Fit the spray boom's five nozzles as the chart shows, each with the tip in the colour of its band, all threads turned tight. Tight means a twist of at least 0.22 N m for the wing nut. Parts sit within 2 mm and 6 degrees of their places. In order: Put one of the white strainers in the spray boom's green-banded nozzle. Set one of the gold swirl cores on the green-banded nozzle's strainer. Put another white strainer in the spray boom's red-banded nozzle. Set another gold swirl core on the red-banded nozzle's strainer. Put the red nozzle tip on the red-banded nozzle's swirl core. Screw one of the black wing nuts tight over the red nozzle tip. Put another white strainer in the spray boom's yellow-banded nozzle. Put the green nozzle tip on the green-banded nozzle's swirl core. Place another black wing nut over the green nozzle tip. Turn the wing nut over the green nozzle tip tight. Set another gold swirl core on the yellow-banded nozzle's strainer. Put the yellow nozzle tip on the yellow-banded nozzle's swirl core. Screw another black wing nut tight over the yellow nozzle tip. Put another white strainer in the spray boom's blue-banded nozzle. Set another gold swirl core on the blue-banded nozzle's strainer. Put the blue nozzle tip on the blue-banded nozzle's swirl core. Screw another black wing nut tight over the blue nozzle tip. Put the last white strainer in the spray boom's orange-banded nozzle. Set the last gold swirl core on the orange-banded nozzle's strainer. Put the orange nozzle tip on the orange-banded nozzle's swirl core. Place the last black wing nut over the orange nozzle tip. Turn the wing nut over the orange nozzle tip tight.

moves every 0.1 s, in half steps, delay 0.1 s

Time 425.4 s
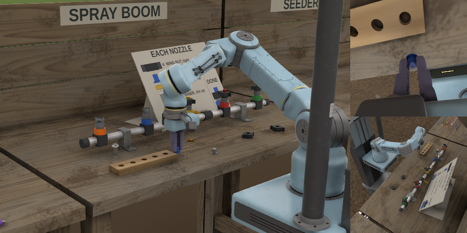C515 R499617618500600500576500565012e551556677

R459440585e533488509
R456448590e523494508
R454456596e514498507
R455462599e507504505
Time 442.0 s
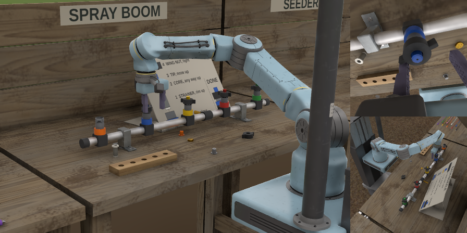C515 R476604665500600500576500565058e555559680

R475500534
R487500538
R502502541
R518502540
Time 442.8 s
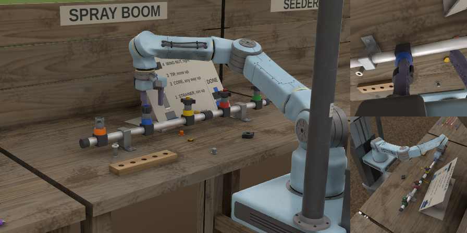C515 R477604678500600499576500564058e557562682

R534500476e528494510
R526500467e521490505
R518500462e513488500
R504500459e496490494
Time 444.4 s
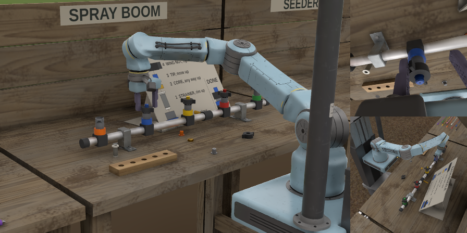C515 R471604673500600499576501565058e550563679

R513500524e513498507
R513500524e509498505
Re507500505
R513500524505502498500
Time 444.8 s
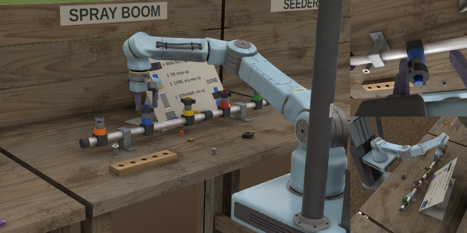C515 R471604673499600498576502565058e551563680

hold
R509500516
R503500497
R499492485
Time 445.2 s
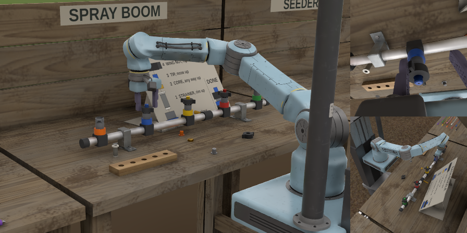C515 R471604673499600498576502565058e551563680

R499474485
R496458488
R493452485502494501500
R485462469502486501469
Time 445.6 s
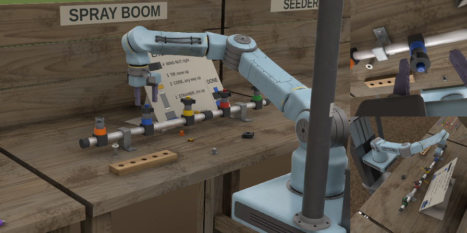C515 R471599671500600500577500564058e550558677

R476480443503478503500e472498482
R467502425503470503500
R463518417502464505500
R465524418502462505500
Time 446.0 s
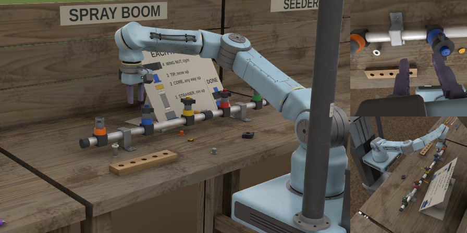C515 R465595660498600502565500576034e544557673

R468532421502462505500e458536485
R469540425504462506500e460546488
R470548430502462507500
R474554436502464507500
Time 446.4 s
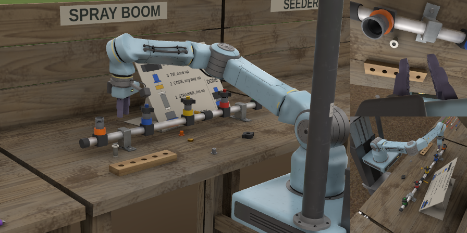C515 R457603641493600503538500593027e536564670

R483560452501470504500
R490560469501478504500e482558502
R495546485501488503500e492548506
R498528493499494502500e498528506
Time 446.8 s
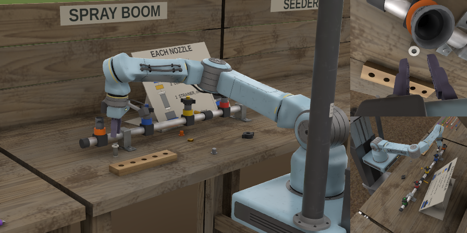C515 R453615632488599503519500598027e530576668

R499512497
hold
hold
hold
R501504503
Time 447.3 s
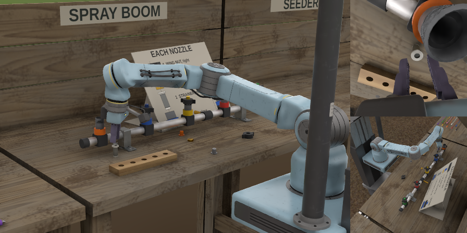C515 R453618632488599502517500598027e529580669

R503510503
R502516501
R500520500
R501520503
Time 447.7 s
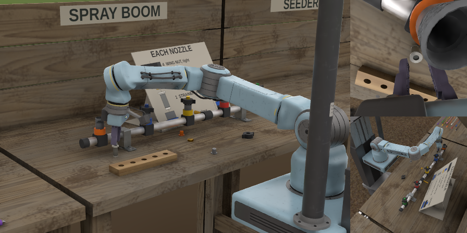C515 R454620632488599502518500598027e529581670

R502514505
R501506503
hold
R500500500500500500488
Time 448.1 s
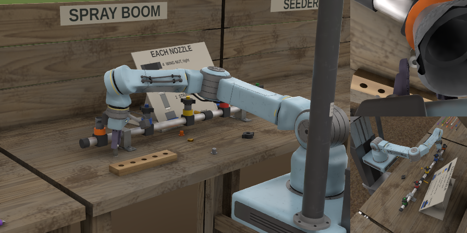C515 R454623633488599502518500598027e530583670

hold
hold
hold
R500500500500500500492
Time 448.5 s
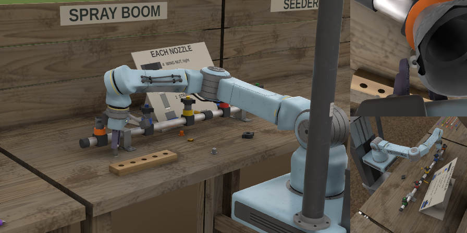C515 R454623633488599502518500598020e530583670

hold
R500498500
R500482500
R497462501e498476493
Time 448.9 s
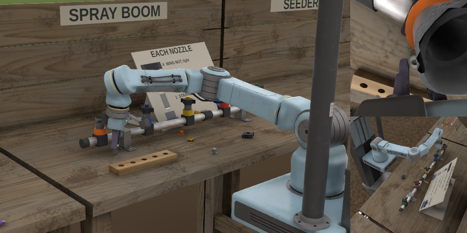C515 R454623633488599502518500598019e530583670

R495434502e496456486
R489412507e495440479
R481396510e493434472
R471398515e487438464
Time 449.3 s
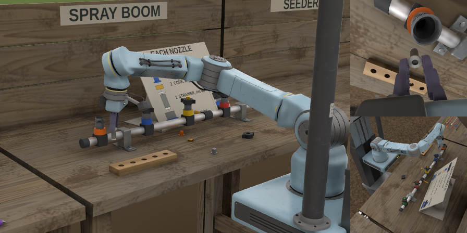C515 R453609633488599502518500598019e529574668

R463412521e479452457
R460430522
R463466521
R469494517502500501500
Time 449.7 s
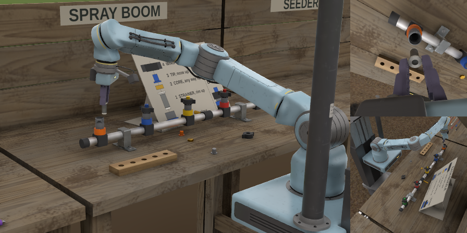C515 R446591637488599501517501599019e525563659

R481516510
R492522504
R499516502
hold
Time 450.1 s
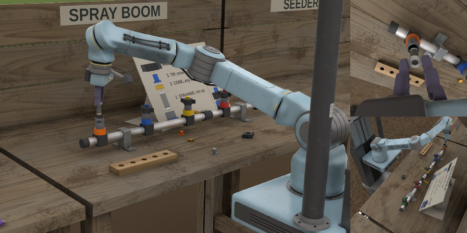C515 R441592640488599502517500599019e522565656

hold
hold
R503506499
R503512497
R503520497
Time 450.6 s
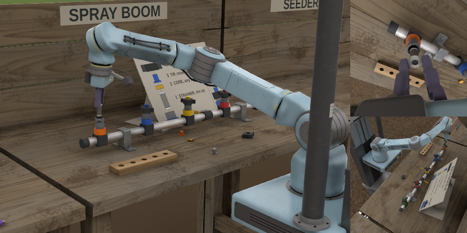C515 R442593640488599502517500599019e523565657

R503526499
R500528500
R500526500
R500520500e497520508
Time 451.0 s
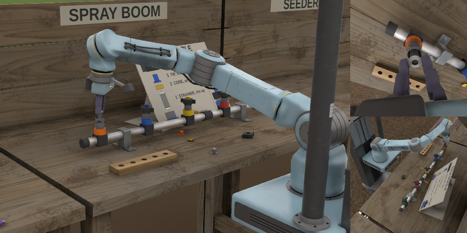C515 R442598639488599502517500598019e523568659

R500516500
hold
hold
hold
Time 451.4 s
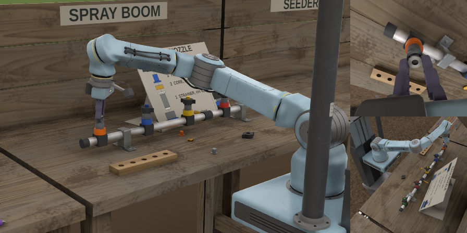C515 R442601639488599502517500598019e523571660

R500500500500500500510
R500500500500500500507
hold
hold
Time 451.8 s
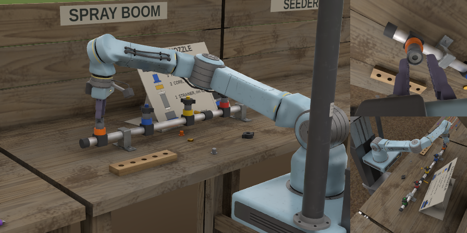C515 R442601639488599502517500598026e523571660

hold
R501498498
R503490499
R508478503
R525468513500502500500
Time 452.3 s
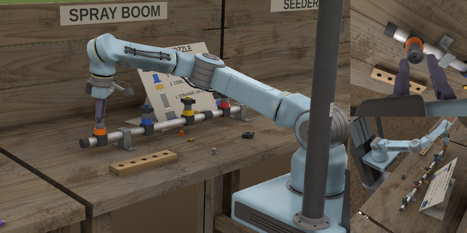C515 R442600639488599502517500599026e523570660

R551466524499506497500
R574472537499510496500
R587482541499512496500e576474556
R594494546498512495500e583484561
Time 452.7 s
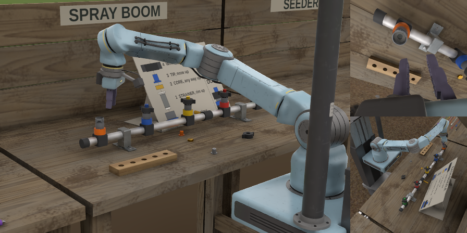C515 R452594644489599503521500598026e532563666

R594504546498512495500e586488558
R594512546498514495500e587490554
R595520544498514495500e586498549
R591528543498514495500e586504545
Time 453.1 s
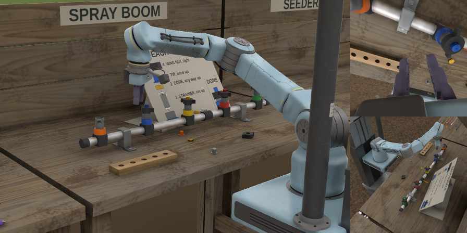C515 R472594653493600503531500595026e550560678

R589536542498512495500e585510541
R585542541498512495500e582518537
R585550541498514495500e581526535
R578558538498514495500e575536533
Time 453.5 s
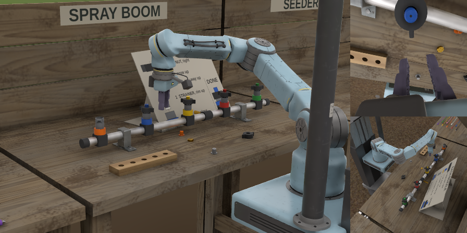C515 R492602662496600502540500592026e569563687

R572566536498512495500e568542528
R560566529498508495500e555546524
R544560520499506497500
R526550511501504498500
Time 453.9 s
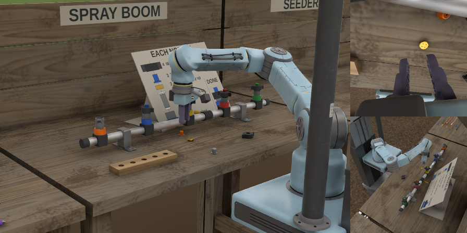C515 R507615670499600500548500588026e584572694

R514536507
R506522502
hold
hold
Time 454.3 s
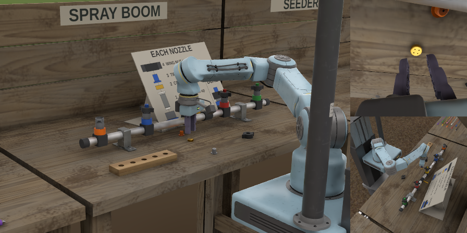C515 R511623671500600500550500587026e587577695

R500500500
hold
R500506500
R501514503
R501522503e502524505
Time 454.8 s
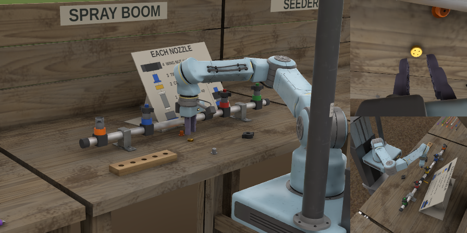C515 R511624671500600500550500587026e587578695

R502526501e501526504
R502524501e503520503
R503516503e501518503
R502510505e501514503
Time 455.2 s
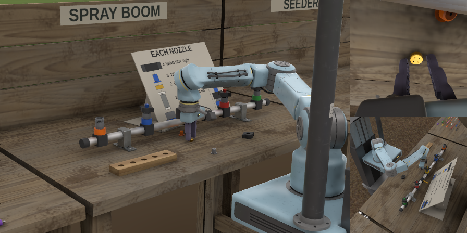C515 R511629672500600500550500587026e588582696

Re502504501
hold
hold
R500498500500500500489
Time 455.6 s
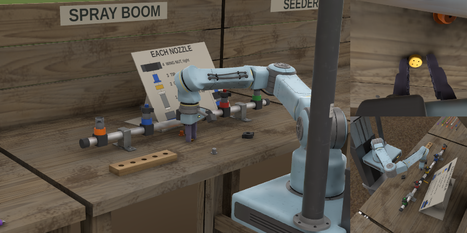C515 R512630672500600500550500587026e588584697

hold
hold
hold
R500500500500500500491
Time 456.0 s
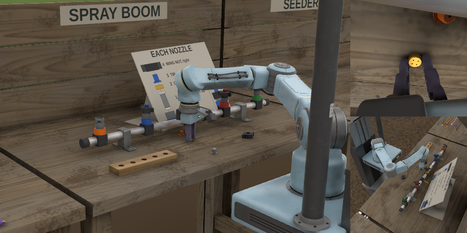C515 R512630672500600500550500587019e588584696

hold
hold
hold
R498490499
R496474499
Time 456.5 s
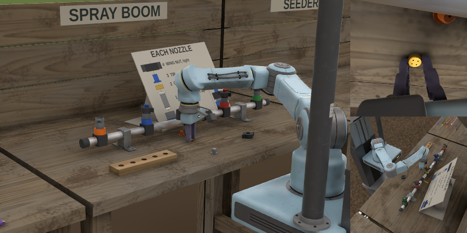C515 R512630672500600500550500587019e588584696

R489452496
R476430489e473446486
R458418481
R442420473
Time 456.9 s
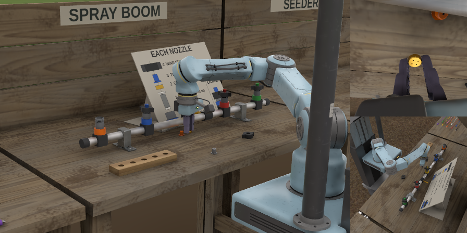C515 R509620671500600500550500587019e585575695

R430426469500502500500
R423434465e424450463
R416442462e417464460
R412452461e412468454
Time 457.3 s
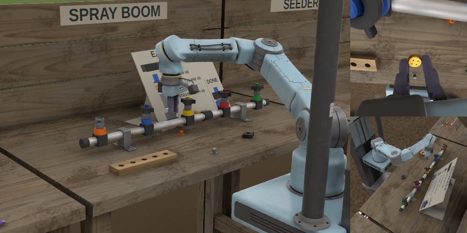C515 R495604664500600500550500587019e571561688

R409460457e412474450
R405468456e409484445
R403478455e408494442
R401484455e406500435
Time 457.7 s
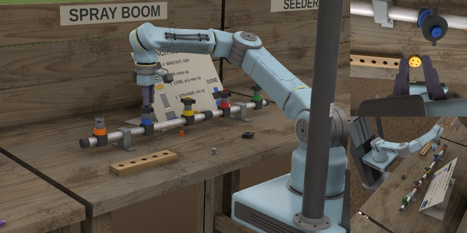C515 R478595657501600500550500587019e551556677

R403492455e409510432
R405502456e411518428
R411510458e417522428
R424516463e430526435
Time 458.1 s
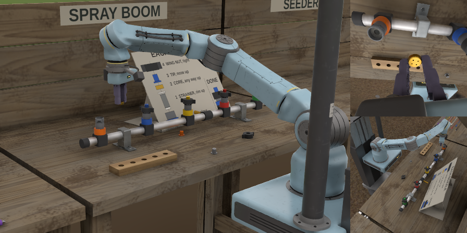C515 R454593646501600499550500587019e531557662

R445522474502500501500
R469522487
R485516495
hold
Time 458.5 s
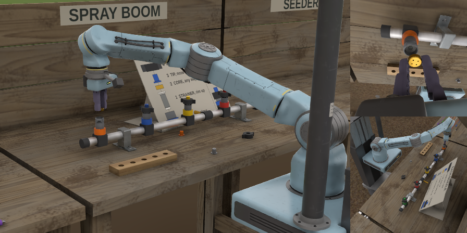C515 R441596640501600500550500587019e519562651

R500502500
hold
hold
R500514500
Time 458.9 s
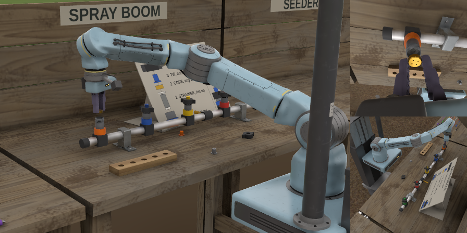C515 R441598640500600500550500587019e519563651

R501524498
R501522498
R500512500
R500506500
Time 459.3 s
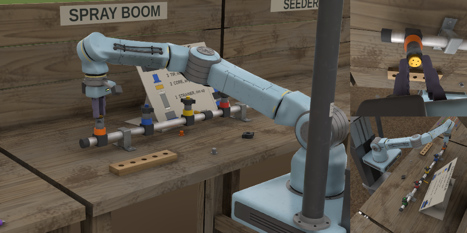C515 R441601640500600500550500587019e519565652

R500504500
R500502500
hold
hold
R500500500500500500510
